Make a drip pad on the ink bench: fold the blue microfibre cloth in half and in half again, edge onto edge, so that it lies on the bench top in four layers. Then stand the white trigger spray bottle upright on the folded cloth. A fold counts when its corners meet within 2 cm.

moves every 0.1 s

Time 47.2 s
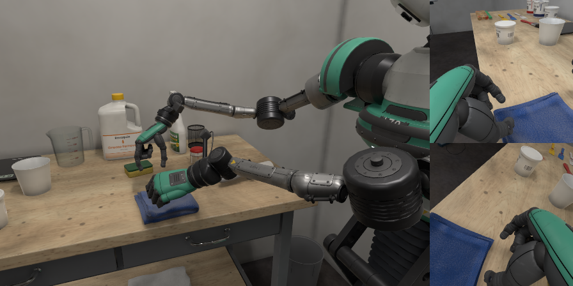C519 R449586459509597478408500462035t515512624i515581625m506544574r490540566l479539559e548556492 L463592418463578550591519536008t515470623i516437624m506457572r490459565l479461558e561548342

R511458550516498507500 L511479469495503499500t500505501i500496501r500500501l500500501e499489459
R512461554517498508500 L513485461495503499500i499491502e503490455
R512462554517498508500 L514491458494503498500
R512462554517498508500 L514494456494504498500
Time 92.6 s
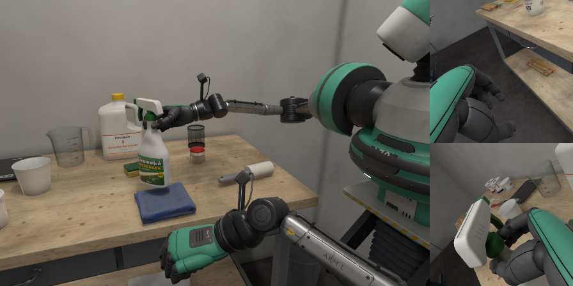C519 R452554452441525423421500561019t514529624i524561625m504565625r490543556l478542551e574559515 L482597358475592529596522515020t515478624i515429626m506456574r490460566l478461560e587579298

R516498464
R515501468e494508495
R512506473e495507496
R508510482e498508496
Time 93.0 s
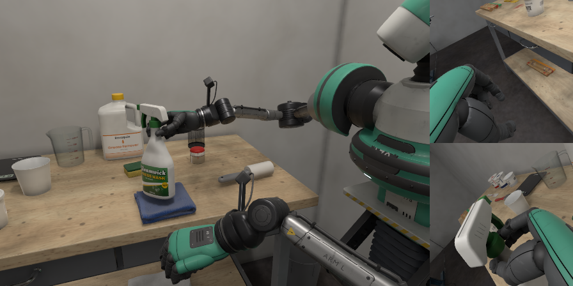C519 R457556440441525423421500561019t514529624i524561625m504565625r490543556l478542551e572563512 L483598358475592529596522515020t515478624i515429626m506456574r490460566l478461560e587579298

R505510491e500508496
R503507498e502504498
R502502500
hold
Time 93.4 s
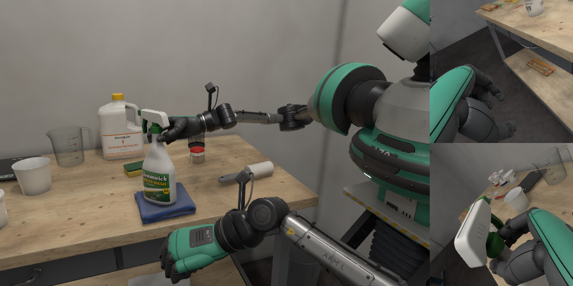C519 R458559439441524423421500561019t514529624i524561625m504565625r490543556l478542551e572566511 L482597358475592529596522515020t515478624i515429626m506456574r490460566l478461560e587578298

hold
hold
hold
hold
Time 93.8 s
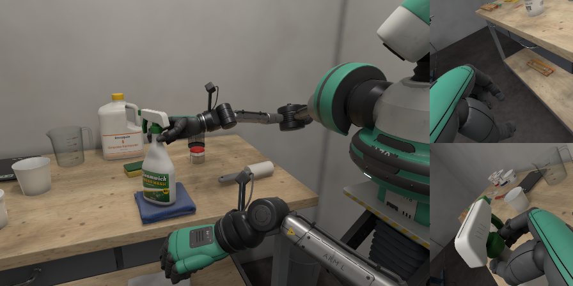C519 R458559439441525423421500561019t514529624i524561625m504565625r490543556l478542551e572566511 L482598358475592529596522515020t515478624i515429626m506456574r490460566l478461560e587579298

R502496499
hold
hold
R501498500
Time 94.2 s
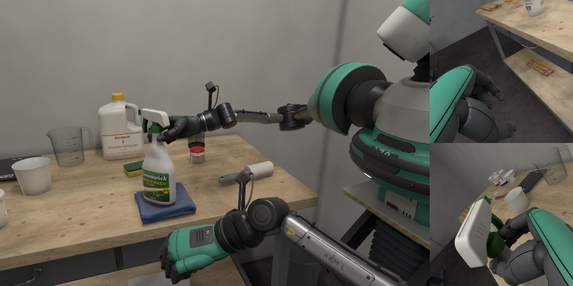C519 R458558439441525423421500561019t514529624i524561625m504565625r490543556l478542551e572565511 L482597358475592529596522515020t515478624i515429626m506456574r490460566l478461560e587579298

hold
R501498500501500500500
R501499500502500499500t509540481i497480492m501478490
R501500500503500498500
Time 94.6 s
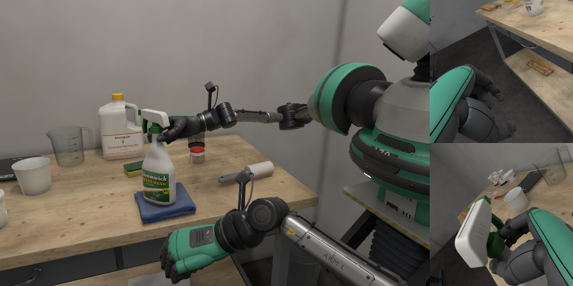C519 R458559439441527423421500561018t514529624i524561625m503565625r490543556l478542551e572565512 L482597358475592529596522515020t515478624i515429626m506456574r490460566l478461560e587579298

R502501500503500498500
R502501500502500498500
R501502500501500499500
R501502500
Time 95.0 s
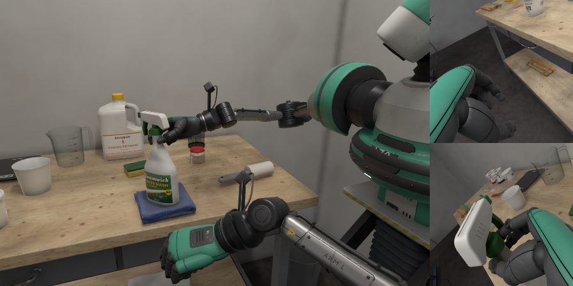C519 R458560439442530424421500561018t515529624i525561625m503564625r490543556l478542551e571563512 L483597358475592529596522515020t515478624i515429626m506456574r490460566l478461560e587579298

R501503500
R501503500
R501503500
R501504500
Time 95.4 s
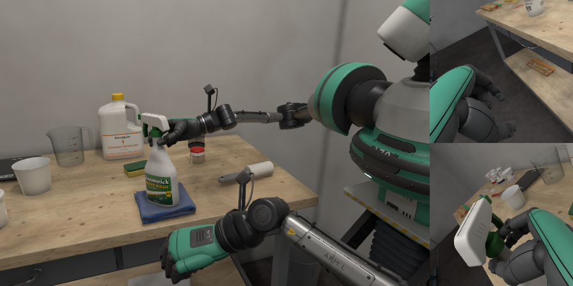C519 R458561439442530424421500561018t515529624i525561625m503564625r490543556l478542551e571564512 L483597358475592529596522515020t515478624i515429626m506456574r490460566l478461560e587579298

R501505500
R501505500
R501497500t506540481
hold
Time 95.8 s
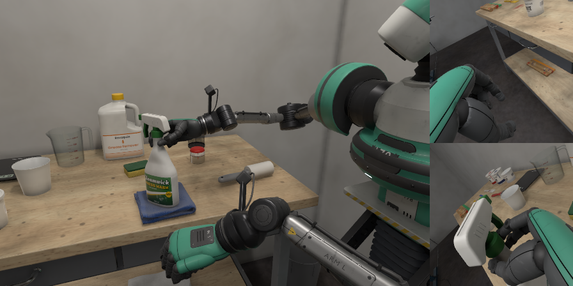C519 R458562439442530424421499561018t516529624i525560625m503564625r490543556l478542551e572565512 L483597358475592529596522515020t515478624i515429626m506456574r490460566l478461560e587579298

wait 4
R501498500
hold
Rt505540481i495480491m502478489
hold
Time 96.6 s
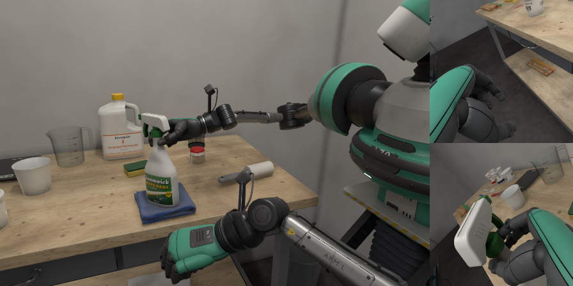C519 R458561439442530424421500561018t515529624i524560625m502564625r490543556l478542551e572564512 L483597358475592529596522515020t515478624i515429626m506456574r490460566l478461560e587579298

R500500500t503526491i497487495m503485493
R500502500t502504499i501497499m501497499
Rt502499500i502501500m501501500
R500501499t501499500i501502500m499502500
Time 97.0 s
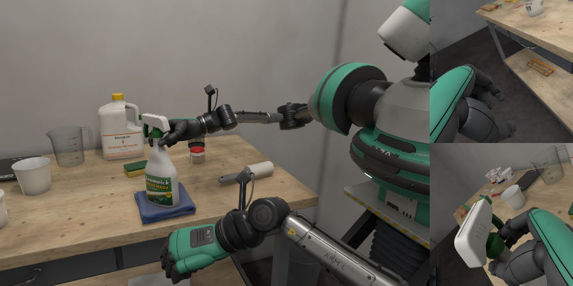C519 R458562439442530424421500561022t514526625i524561625m502565625r490543556l478542551e572565512 L483597358475592529596522515020t515478624i515429626m506456574r490460566l478461560e587579298

Rt501499500i501502500m500502500
Rt501499500i501502500m500502500
Rt500494499i501508500m501507500r500498502l500499502
Rt500493500i500510500m502509500r500497504l500499503
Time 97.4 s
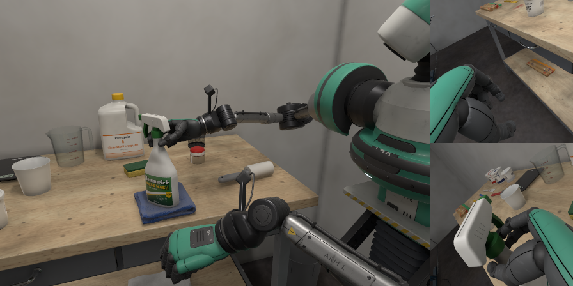C519 R458562439442530424421500561027t515524624i525565625m502569625r490543556l478542551e571565512 L483597358475592529596522515020t515478624i515429626m506456574r490460566l478461560e587579298

Rt500495500i500509500m503506500r500498507l501497504
Ri499505500m503501500l501498505
Ri499503500m502499500r500500504l500500503
Rr500500502l500500503
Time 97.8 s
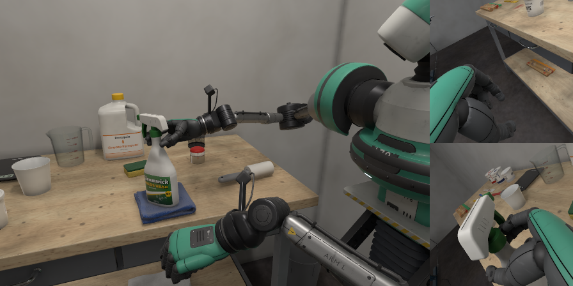C519 R458562439442530424421500561039t515519624i524573625m506574625r490541563l479539556e571565512 L483597358475592529596522515020t515478624i515429626m506456574r490460566l478461560e587579298

R501500500r500500502l500500503
Rr500500502
R502500500t500501500
hold
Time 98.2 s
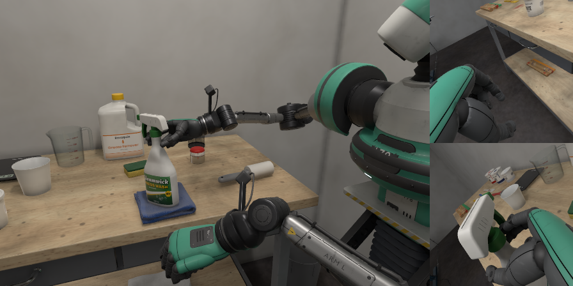C519 R459562439442530424421500561040t515519624i524575625m506574626r490540566l478539559e572565512 L483597358475592529596522515020t515478624i515429626m506456574r490460566l478461560e587579298

R503500502i500499500
R505500505
R508500510
R512499515
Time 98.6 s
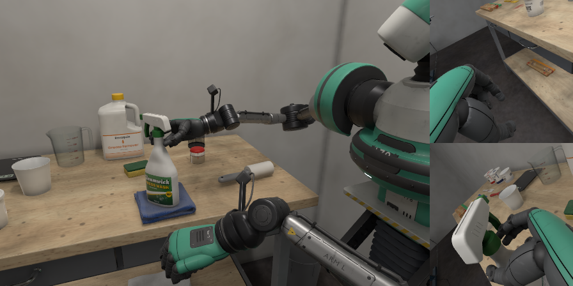C519 R460562441442530424421500561039t515520624i524574625m506574626r490540566l478539559e575566512 L483597358475592529596522515020t515478624i515429626m506456574r490460566l478461560e587579298

R515498521
R515495528
R513492532
R508488532e522490506
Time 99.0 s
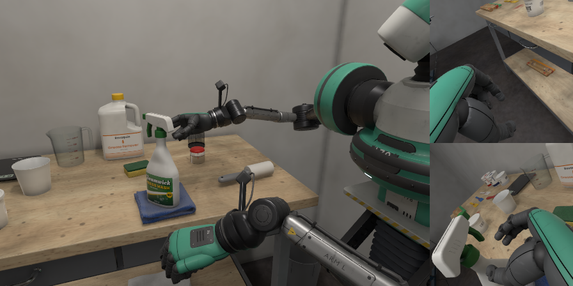C519 R467560453442530424421500561039t515520624i524574625m506574626r490540566l478539559e586566514 L483597358475592529596522515020t515478624i515429626m506456574r490460566l478461560e587579298

R503487528e515488506
R501488523e510489505
R500492517e507493503
R500496508e503497501
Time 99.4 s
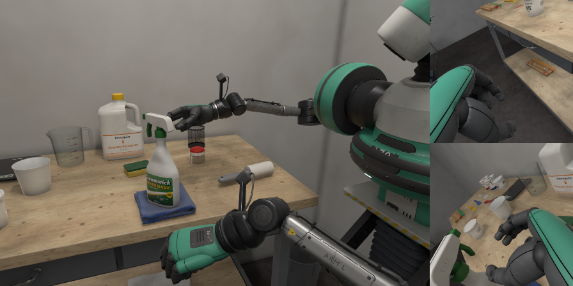C519 R467556461442530424420500561039t515520624i524574625m506574626r490540566l478539559e591562516 L483597358475592529596522515020t515478624i515429626m506456574r490460566l478461560e587579298

R500498502e501500500
Re500501500
hold
hold
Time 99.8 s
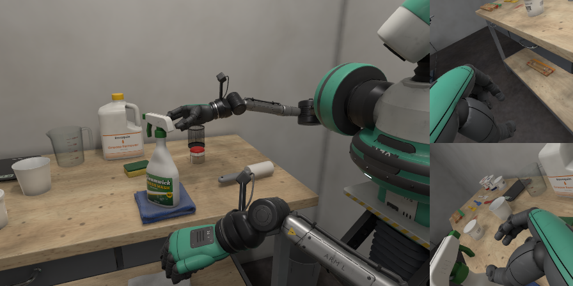C519 R467556461442530424421500561039t515520624i524574625m506574626r490540566l478539559e591562516 L483597358475592529596522515020t515478624i515429626m506456574r490460566l478461560e587579298

R500499500
hold
hold
hold
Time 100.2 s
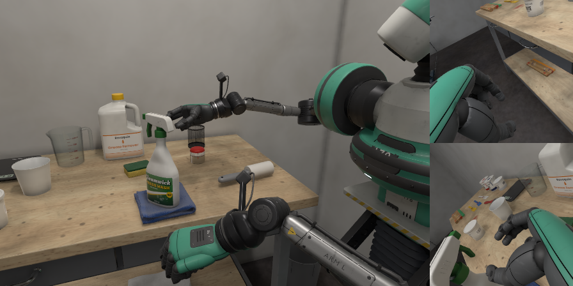C519 R467556461442530424420500561039t515520624i524574625m506574626r490540566l478539559e591562516 L483597358474592529596522515020t515478624i515429626m506456574r490460566l478461560e587579298

hold
hold
hold
hold
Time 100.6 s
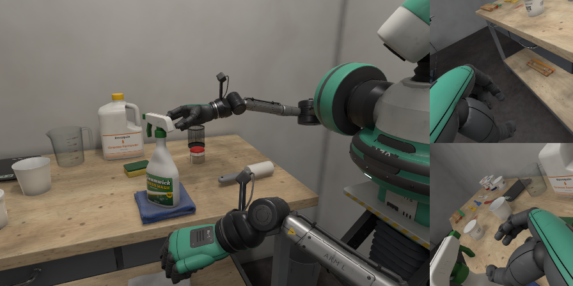C519 R467556461442530424420500561039t515520624i524574625m506574626r490540566l478539559e591562516 L483597358475592529596522515020t515478624i515429626m506456574r490460566l478461560e587579298

done
